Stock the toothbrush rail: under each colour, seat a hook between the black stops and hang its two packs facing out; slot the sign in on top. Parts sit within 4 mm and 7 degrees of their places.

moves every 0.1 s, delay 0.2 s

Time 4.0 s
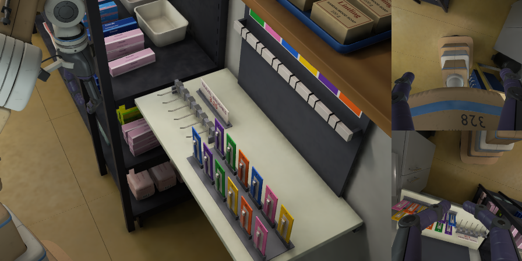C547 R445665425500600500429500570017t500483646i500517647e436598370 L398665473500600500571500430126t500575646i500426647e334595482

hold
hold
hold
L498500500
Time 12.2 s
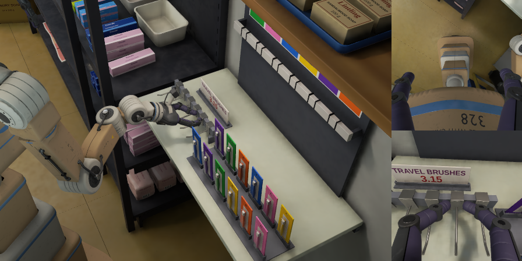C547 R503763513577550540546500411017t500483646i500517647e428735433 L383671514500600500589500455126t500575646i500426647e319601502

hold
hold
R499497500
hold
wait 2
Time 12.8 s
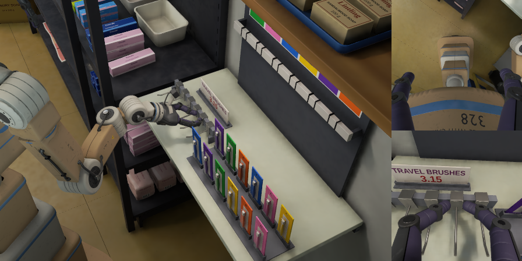C547 R503763513577550540546500411017t500483646i500517647e428735432 L383671514500600500589500455126t500575646i500426647e319601502

R499502500
R499506500
R500511500
R501513500
R501511501
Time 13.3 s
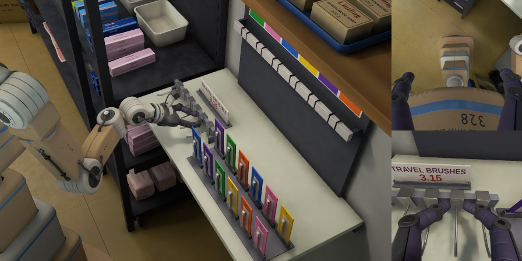C547 R503765513577550540546500411017t500483646i500517647e428735433 L383671514500600500589500455126t500575646i500426647e319601502

R501508501
R500503500
hold
hold
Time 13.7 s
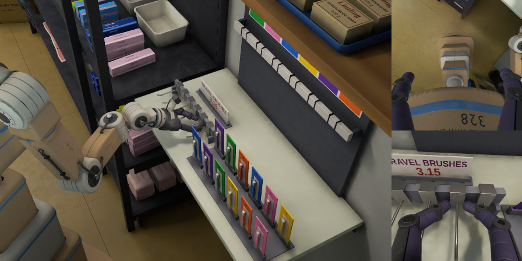C547 R504770514577550540546500411017t500483646i500517647e428735433 L383671514500600500589500455126t500575646i500426647e319601502

Rt500504500i500495500
hold
Rt500504500i500495500
Rt500504500i500494500
Rt500504500i500495500
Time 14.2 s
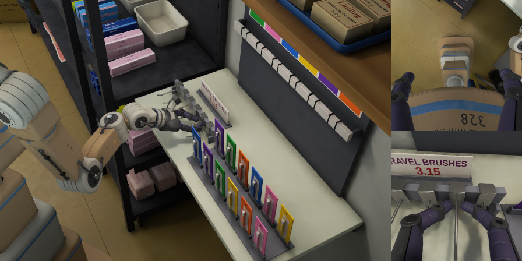C547 R504770514577550540546500411011t500486646i500513647e428735433 L383671514500600500589500455126t500575646i500426647e319601502

Rt500504500i500494500
Rt500504498i500493497
Rt500511494i500482490
Rt500519490i500471483
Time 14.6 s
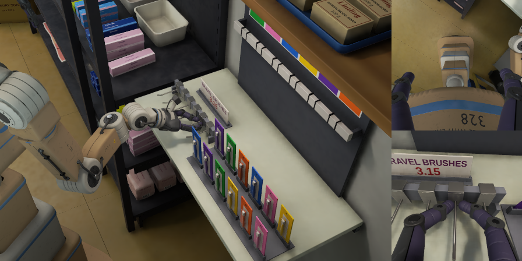C547 R504770514577550540546500411006t500488647i500510648e427735433 L383671514500600500589500455126t500575646i500426647e319601502

Rt500521489i500469481
hold
Rt500516492i500476487
Rt500510496i500485493
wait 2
R499492500500500499500e505499499
R499484500
R499475499
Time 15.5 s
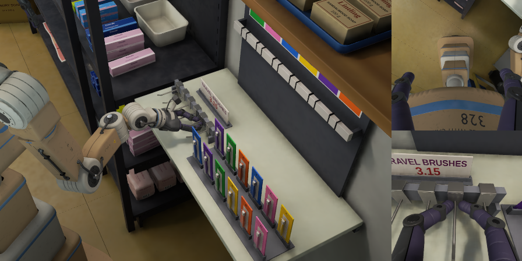C547 R504770514577550540546500411006t500488646i500510647e428735433 L383671514500600500589500455126t500575646i500426647e319601502

R499468499t500512495i500482491
R500458499t500510496i500485493
R503451496e515495506
R511452486t500511495i500483492
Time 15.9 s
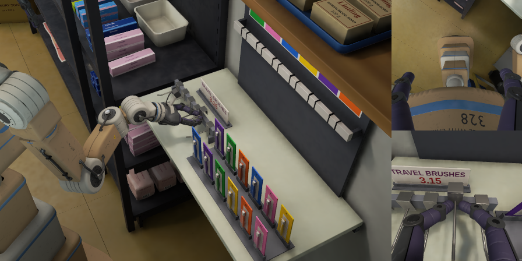C547 R504761513577550540546500411006t500488646i500510647e429735433 L383671514500600500589500455126t500575646i500426647e319601502

R520457475t500513494i500480490
R527465467t500515493i500477488
R530472464500500500500t500518491i500474485
R533473461t500520490i500472483
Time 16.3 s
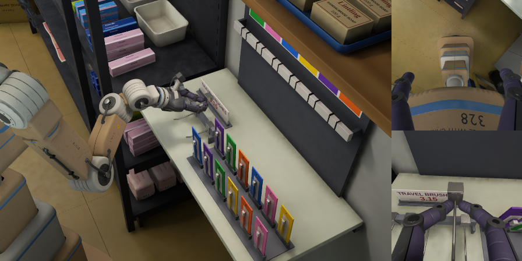C547 R509743508577550540546500411006t500488646i500510647e436733431 L383671514500600500589500455126t500575646i500426647e319601502

R532474461t500518491i500474485
R532475461500500500500t500512495i500482491
R532476460t500510496i500485493
R532477460499500500500
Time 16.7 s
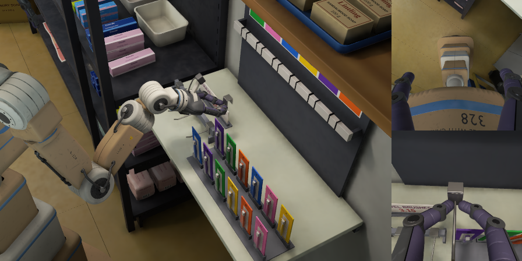C547 R523732493577550540546500411006t500488646i500510647e435734427 L383671514500600500589500455126t500575646i500426647e318601502

R532477460t500511495i500483492
R532476460t500513494i500480490
R531475459t500511495i500483492
R532474458500501501500t500513494i500480490
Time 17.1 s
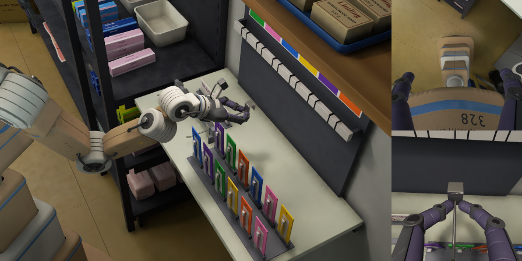C547 R536722477576551540546500411006t500488646i500510647e436729450 L383671514500600500589500455126t500575646i500426647e318601502

R532474459t500515493i500477488
R532474460t500518491i500474485
R533474463t500520490i500472483
R537477472t500521489i500469481
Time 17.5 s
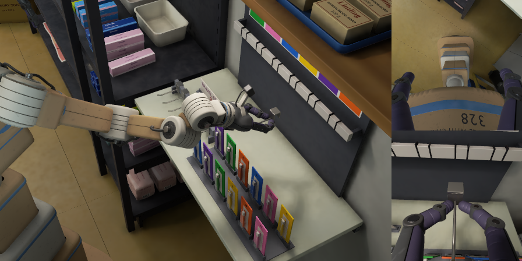C547 R550713460576551540546501411006t500488646i500510647e454713459 L383671514500600500589500455126t500575646i500426647e318601502

R539482485
R538488497
R535493506
R526496509
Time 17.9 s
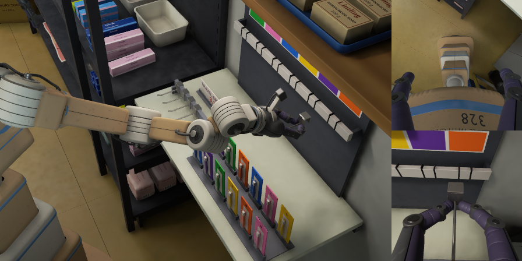C547 R567705449576552540546501411006t500488646i500510647e468704446 L383671514500600500589500455126t500575646i500426647e318601502

R516498508
R506498505
Rt500519491i500472484
Rt500513494i500481490
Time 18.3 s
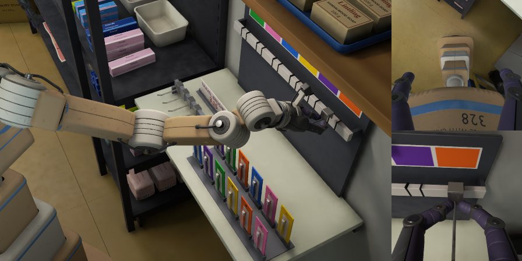C547 R579703452576552540546500411006t500488646i500510647e474699437 L383671514500600500589500455126t500575646i500426647e318601502

Rt500510496i500485493
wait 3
R497498500
hold
hold
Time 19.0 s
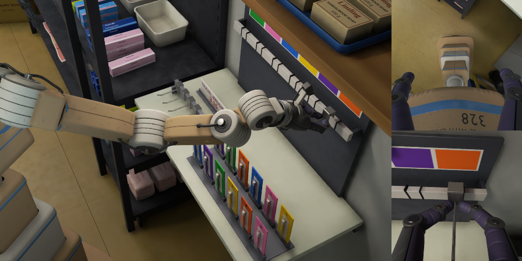C547 R579703452576552539546500411006t500488646i500510647e474699437 L383671514500600500589500455126t500575646i500426647e318601502

hold
R501500500499500501500
R504502500499500502500
R507502502
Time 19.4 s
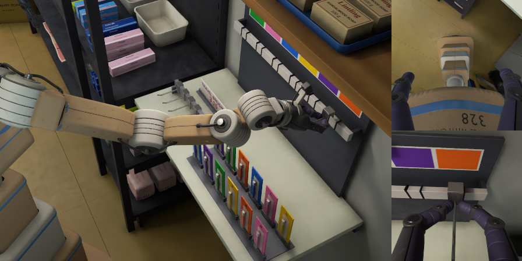C547 R579704452576552539546500411006t500488646i500510647e474699437 L383671514500600500589500455126t500575646i500426647e318601502

R509501505
R509501505
R507501504t500511495i500483492
R504501502t500510496i500485493
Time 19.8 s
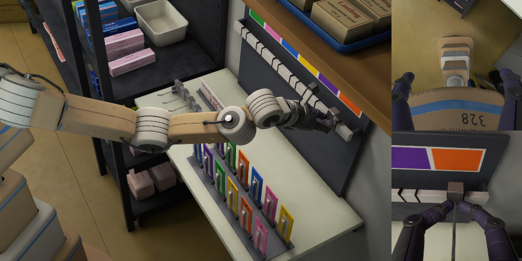C547 R584705454575553539546500411006t500488646i500510647e476696435 L383671514500600500589500455126t500575646i500426647e318601502

R501501501
R499502500
R498505500
R498509500t500511495i500483492
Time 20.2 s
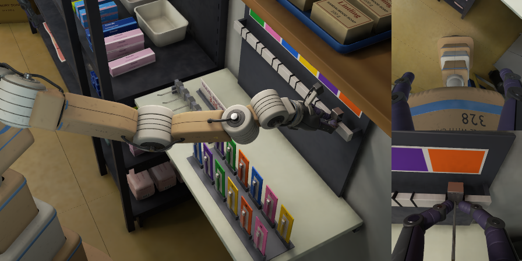C547 R586707455575553539546500411006t500488646i500510647e477693434 L383671514500600500589500455126t500575646i500426647e318601502

R498510500t500510496i500485493
R498509500t500511495i500483492
R498507500
Rt500513494i500482491
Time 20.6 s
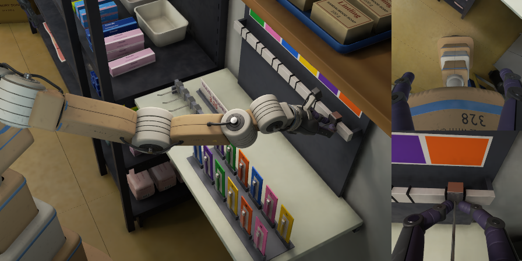C547 R586711455575553539546500411006t500488646i500510647e476695434 L383671514500600500589500455126t500575646i500426647e318601502

Rt500515493i500479489
Rt500517492i500476487
Rt500518491i500474485
R498499499
R497499499t500513494i500481490
Rt500503497i500495496
Rt500496500i500506499
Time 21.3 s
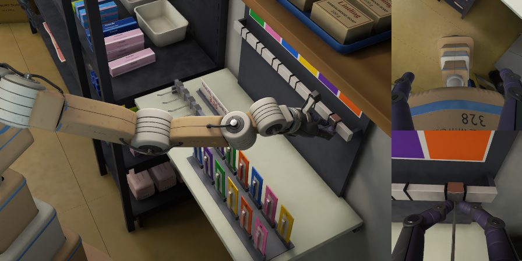C547 R586713455575553539546500411006t500488646i500510647e476695434 L383671514500600500589500455126t500575646i500426647e318601502

Rt500495500i500507500
Rt500494501i500508501
Rt500497501i500505501
Rt500499500i500502500
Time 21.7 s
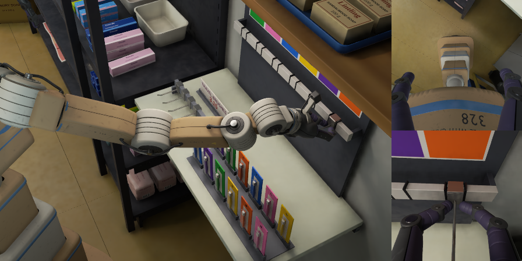C547 R586713455575553539546500411011t500485646i500513646e476696434 L383671514500600500589500455126t500575646i500426647e318601502

hold
hold
R495492498
R490487497
R479482498e494511504
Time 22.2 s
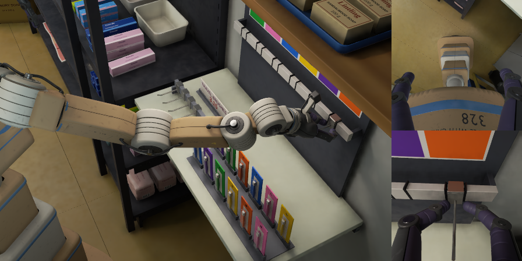C547 R586713455575553539546500411019t500482646i500517646e476696434 L383671514500600500589500455126t500575646i500426647e318601502

R468480499e489517511
R457486505500499500500
R450495510
R447501513
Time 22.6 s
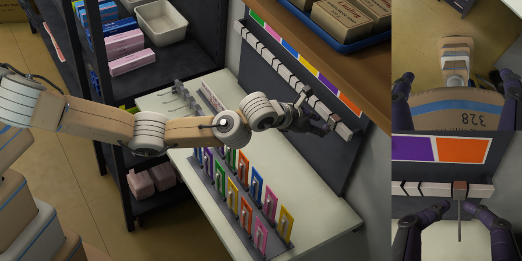C547 R578707454575553539546500411019t500482646i500517646e473701437 L383671514500600500589500455126t500575646i500426647e318601502

R447503516500500500500
R450505522
R453507527
R456510532
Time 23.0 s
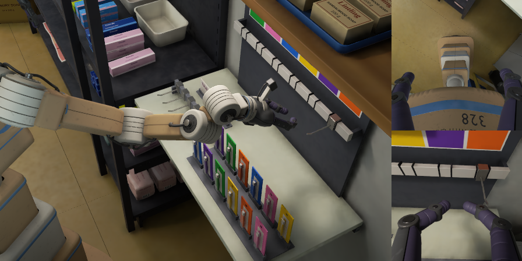C547 R557707460576553539546500411019t500482646i500517646e461710453 L383671514500600500589500455126t500575646i500426647e318601502

R459512535501500500500
R461512536501500499500
R461512535
R461513535501499499500
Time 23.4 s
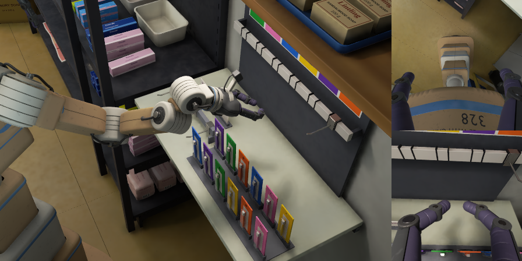C547 R540711472576553538545500411019t500482646i500517646e445720459 L383671514500600500589500455126t500575646i500426647e318601502

R463515535501499499500
R465521535501499499500
R467526532
R471530526
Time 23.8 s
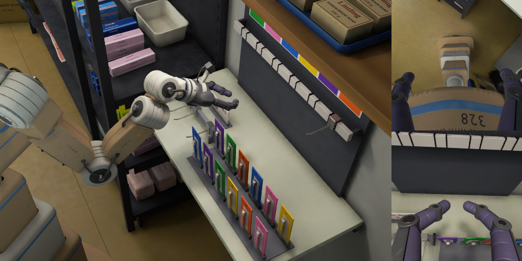C547 R524717487577551538545500411019t500482646i500517646e440731433 L383671514500600500589500455126t500575646i500426647e318601502

R476530521
R481532517e538458501
R484535513e523476515
R486540509e509494520
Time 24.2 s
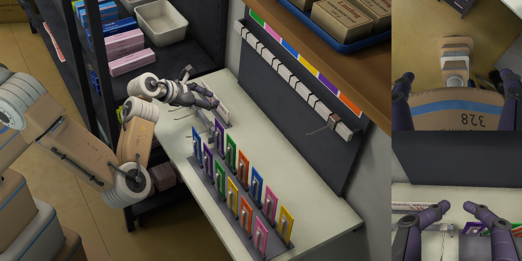C547 R513730498577551539545500411019t500482646i500517646e464711409 L383671514500600500589500455126t500575646i500426647e318601502

R489542505500499499500e498507518
R492543503e492515514
R494541501e488518509
R496537500e488517506
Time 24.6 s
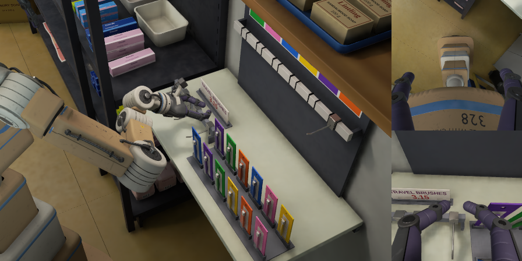C547 R509746503577550540546500411019t500482646i500517646e470705416 L383671514500600500589500455126t500575646i500426647e318601502

R498525499e491511504
R498515499
R498505499
hold
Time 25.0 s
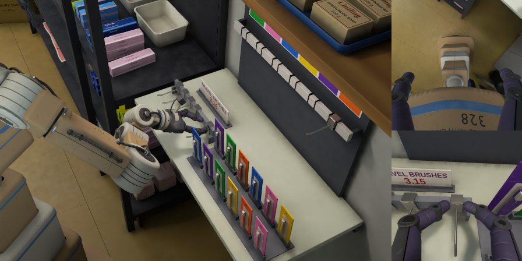C547 R508762503577550540546500411019t500482646i500517646e465712419 L383671514500600500589500455126t500575646i500426647e318601502

hold
R499501499
R500505500
R500509500
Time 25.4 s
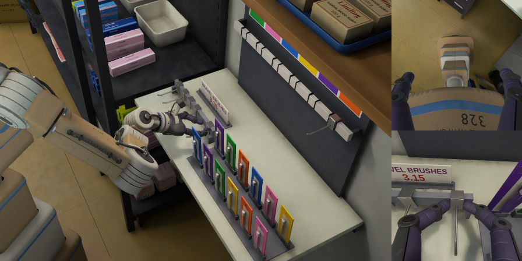C547 R508763503577550540546500411019t500482646i500517646e465712420 L383671514500600500589500455126t500575646i500426647e318601502

R501511500500500501500
R501510500
R501507501
hold
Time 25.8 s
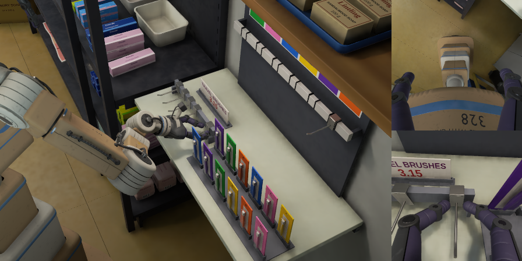C547 R509768503577551540546500411019t500482646i500517646e463714420 L383671514500600500589500455126t500575646i500426647e318601502

hold
R498499499t500505500i500496500
hold
Rt500505500
Rt500505500i500496500
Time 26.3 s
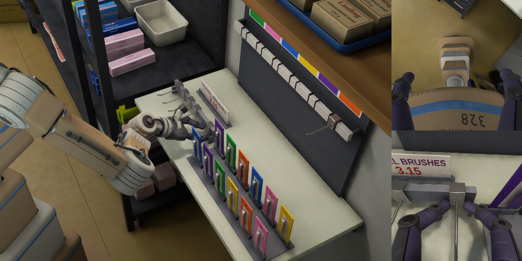C547 R509770504577551540546500411017t500483646i500517646e463715421 L383671514500600500589500455126t500575646i500426647e318601502

Rt500505500i500496500
Rt500505500i500496500
Rt500503499i500496499
Rt500511494i500484492
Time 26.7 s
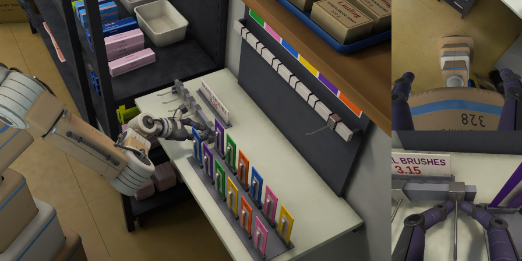C547 R509770504576551540546500411006t500489646i500512646e463715421 L383671514500600500589500455126t500575646i500426647e318601502

Rt500518490i500473485
Rt500521488i500469482
hold
hold
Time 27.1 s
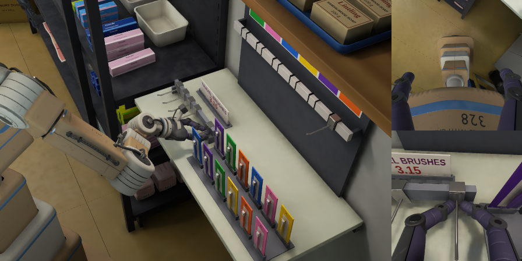C547 R509770504576551540546500411006t500490646i500512647e463715421 L383671514500600500589500455126t500575646i500426647e318601502

Ri500470482
hold
R500498500
hold
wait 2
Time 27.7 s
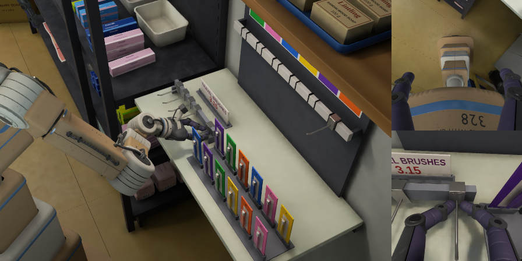C547 R509770504576551540546500411006t500490646i500512647e463715421 L383671514500600500589500455126t500575646i500426647e318601502

R500491500
R500483500
R500475499
R499467500e512486495
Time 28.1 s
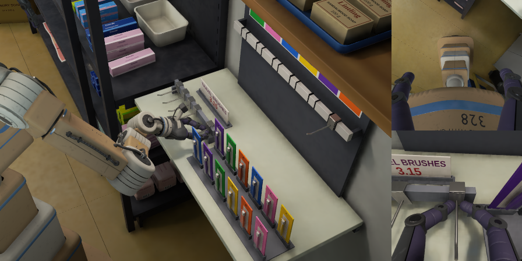C547 R509768504576551540546500411006t500490646i500512647e463715420 L383671514500600500589500455126t500575646i500426647e318601502

R499456500500500499500e515482494
R500447500
R503443497e504490485
R508445493500500500500
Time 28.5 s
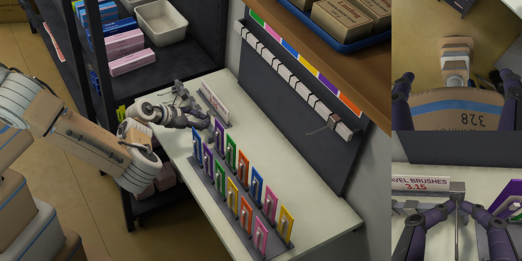C547 R509754504577551540546500411006t500490646i500512647e467709418 L383671514500600500589500455126t500575646i500426647e318601502

R515454487
R521464483
R528469478
R536470472
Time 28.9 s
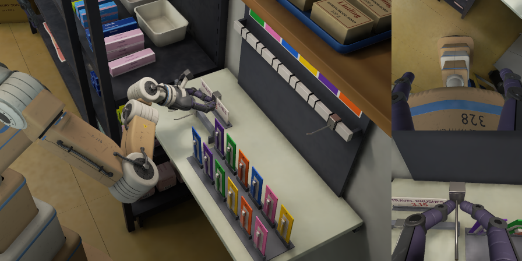C547 R514734500576551540546500411006t500490646i500512647e466709411 L383671514500600500589500455126t500575646i500426647e318601502

R541471467e467532538
R541473465e487514545
R540474466499501500500
R539475467
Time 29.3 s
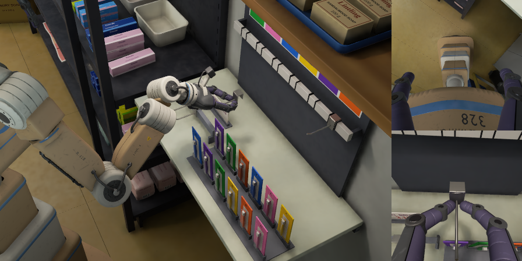C547 R529723489576551540546500411006t500490646i500512647e449726419 L383671514500600500589500455126t500575646i500426647e318601502

R539474468
R539473469500500500500e533472507
R541474473
R542479483
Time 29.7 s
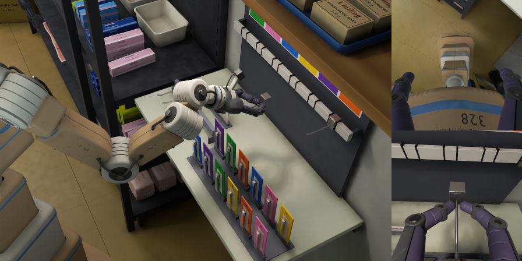C547 R546714476576552539546500411006t500490646i500512647e454722435 L383671514500600500589500455126t500575646i500426647e318601502

R541484494
R540488503
R534493508
R524496508
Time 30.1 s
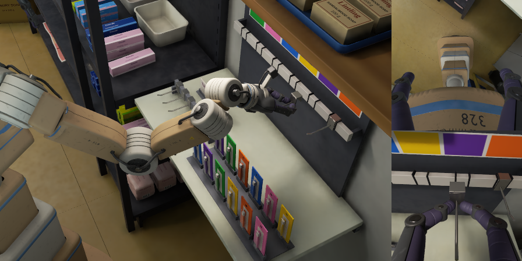C547 R564707470575552540547500411006t500490646i500512647e467710431 L383671514500600500589500455126t500575646i500426647e318601502

R514497505
hold
R499498501
hold
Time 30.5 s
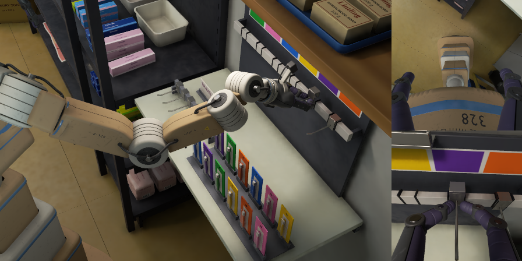C547 R574706473576552540546500411006t500490646i500512647e473701430 L383671514500600500589500455126t500575646i500426647e318601502

hold
hold
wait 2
R497498499
hold
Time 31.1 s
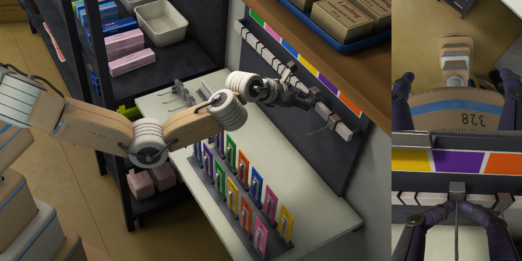C547 R574706474576552539546500411006t500490646i500512647e473701430 L383671514500600500589500455126t500575646i500426647e318601502

hold
hold
R500498501499501501500
R501499502498502502500
R502500502
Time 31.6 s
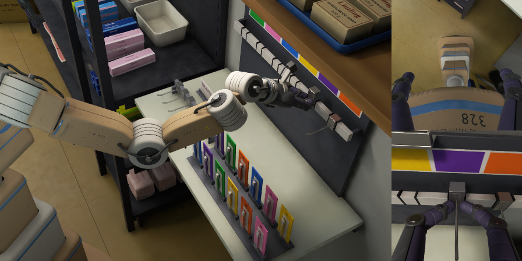C547 R574706474576552539546500411006t500490646i500512647e473701430 L383671514500600500589500455126t500575646i500426647e318601502

R501501501
R500503499
R498505499
R498508500
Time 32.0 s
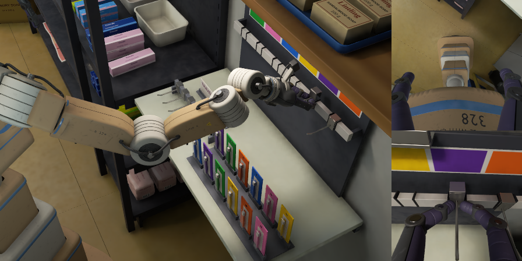C547 R575707475576554537544499410006t500490646i500512647e474699431 L383671514500600500589500455126t500575646i500426647e318601502

R498509500
R498509499
R498507499
hold
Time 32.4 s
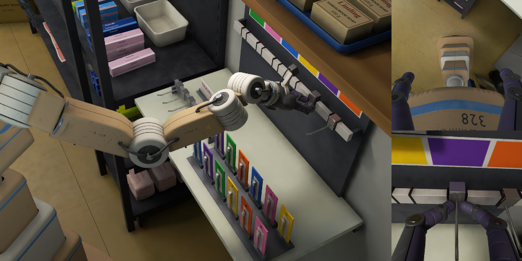C547 R576711474576554537544499410006t500490646i500512647e473701430 L383671514500600500589500455126t500575646i500426647e318601502

hold
hold
R497499499t500518490i500472484
Rt500508495i500484492
Rt500497499i500499498
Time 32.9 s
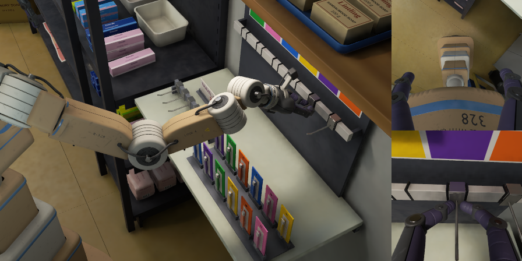C547 R576713474576554537544499410006t500490646i500512647e473702430 L383671514500600500589500455126t500575646i500426647e318601502

Rt500493500i500505500
Rt500493501i500506501
Ri500506501
Ri500503500
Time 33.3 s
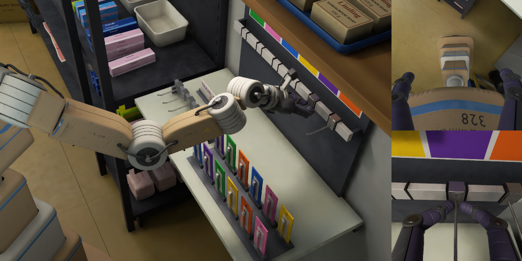C547 R575713474576554537544499410008t500487645i500512646e472702430 L383671514500600500589500455126t500575646i500426647e318601502

Ri500501500
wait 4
R498497499
hold
hold
hold
R494492497
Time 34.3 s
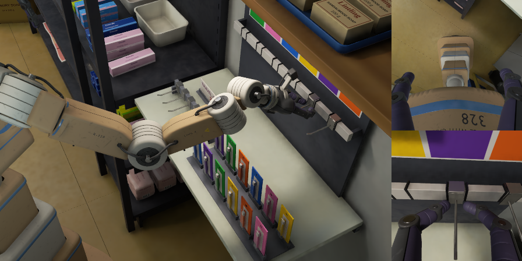C547 R575713474576554537544499410019t500482646i500518647e472702430 L383671514500600500589500455126t500575646i500426647e318601502

R489486496
R477481498e496506501
R464482502e491513506
R452488506
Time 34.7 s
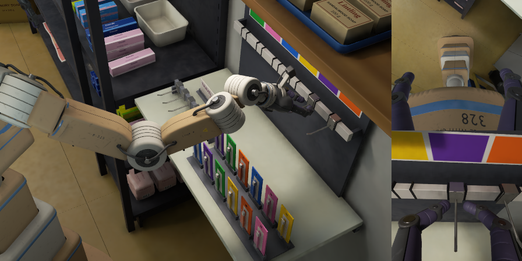C547 R573710473576554537544499410019t500482646i500518647e472703430 L383671514500600500589500455126t500575646i500426647e318601502

R446496511
R445503515
R446509518
R453517522
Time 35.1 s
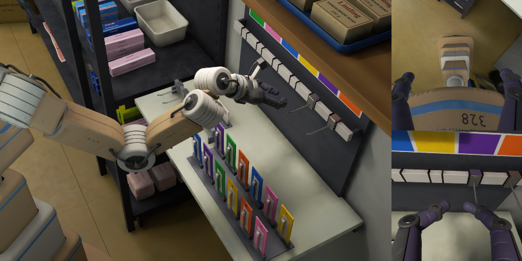C547 R553706477576553537544499410019t500482646i500518647e465712436 L383671514500600500589500455126t500575646i500426647e318601502

R458523527500500500500e482522471
R462528529e495512446
R464532531501499499500e507498439
R464534533501498499500e517484446
